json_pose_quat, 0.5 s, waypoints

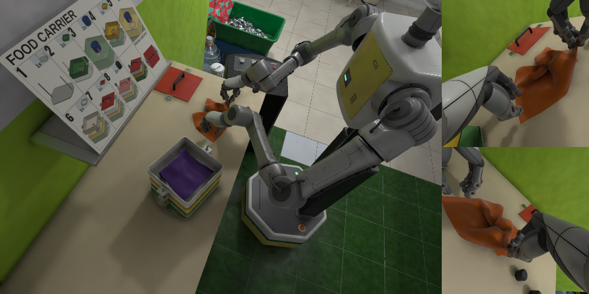R 520 -205 873, 1 0 -100, 100 -2 1, 0, tips 16 39 136, 26 51 135, 7 55 137, -11 51 132. L 576 -11 870, 0 -1 -100, -86 51 -1, 24, tips 15 -30 135, 25 -69 137, 6 -70 136, -11 -70 133. Base. Camera 612 706 1817, -7 -55 -83, -99 -8 14
{"right": {"position": [0.520, -0.205, 0.873], "rotation": [0.005, 0.713, 0.701, 0.004], "gripper": 0.000, "thumb": [0.016, 0.039, 0.136], "index": [0.026, 0.051, 0.135], "middle": [0.007, 0.055, 0.137], "ring": [-0.011, 0.051, 0.132]}, "left": {"position": [0.576, -0.011, 0.870], "rotation": [0.000, 0.496, -0.868, 0.004], "gripper": 0.024, "thumb": [0.015, -0.030, 0.135], "index": [0.025, -0.069, 0.137], "middle": [0.006, -0.070, 0.136], "ring": [-0.011, -0.070, 0.133]}, "base": [0.000, 0.000, 0.000]}

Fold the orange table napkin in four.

{"right": {"thumb": [0.019, 0.062, 0.128], "index": [0.023, 0.042, 0.131], "middle": [0.006, 0.047, 0.133]}, "left": {"position": [0.577, -0.015, 0.868], "rotation": [-0.004, 0.493, -0.870, 0.003], "gripper": 0.045, "thumb": [0.014, -0.020, 0.134], "index": [0.025, -0.081, 0.136], "middle": [0.006, -0.082, 0.135], "ring": [-0.011, -0.082, 0.131]}}
